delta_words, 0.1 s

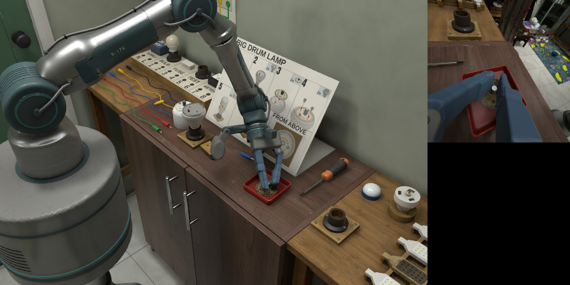R 120 834 862, 13 62 -77, -98 -1 -18, 10. Base. Camera 863, -2 62 79, 100 4 0

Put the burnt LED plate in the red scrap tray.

R up 2 away 1 tipaway 0 close 2 B500500500
